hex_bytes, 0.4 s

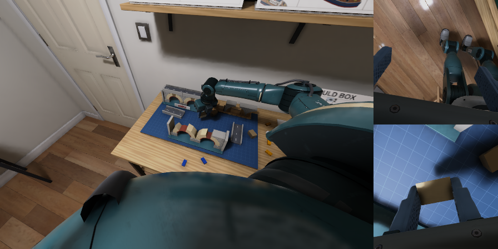R 93 518 507, -5 99 15, 93 -1 37, 39. L -390 218 32, 0 100 0, 90 0 44, 110. Base. Head -26 50. Camera 1410, 0 77 64, 100 0 0

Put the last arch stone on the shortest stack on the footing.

75C44251D8515D531BAE1800800800800800800000800800800800800
